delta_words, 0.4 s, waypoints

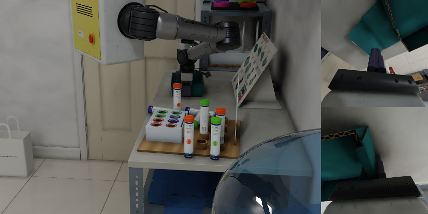R 120 649 2010, -1 100 -2, -6 -2 -100, 10. L 137 567 2284, -1 100 0, -78 0 -63, 0. Base. Camera 1528, 0 34 94, 100 0 0

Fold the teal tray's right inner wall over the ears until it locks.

R left 1 down 14 cw 1 close 2 L right 2 down 12 away 30 ccw 17 B500500500
